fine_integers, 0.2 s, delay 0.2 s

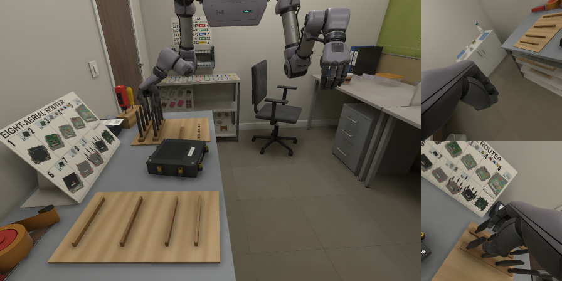R 267 -387 1048, 0 0 -100, 7 -100 0, 33, tips 15 23 124, 23 71 125, 5 71 125, -11 40 66, -27 37 60. L 468 280 1167, 1 0 -100, -97 25 -1, 0, tips 14 -38 124, 20 -48 125, 5 -49 125, -11 -51 122, -29 -52 109. Base. Camera 1220 -70 1366, -88 -4 -47, -3 100 -3
26711,-38742,104810,-31380,-1145,28,3272,1527,2304,12447,2263,7094,12540,500,7058,12529,-1127,3969,6584,-2697,3727,5968,46777,28049,116731,-19170,24804,-95,0,1353,-3837,12369,2050,-4829,12486,500,-4912,12503,-1106,-5051,12157,-2912,-5209,10950,0,0,0

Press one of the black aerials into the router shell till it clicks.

26843,-38698,103402,-31371,-1156,45,3083,1527,2404,12447,2304,7029,12542,500,6958,12529,-1117,3971,6574,-2684,3712,5998,46790,28036,116738,-19170,24805,-93,0,1460,-4153,12270,2049,-5121,12483,500,-4850,12443,-1158,-5124,12159,-2912,-5188,10949,25,1,0
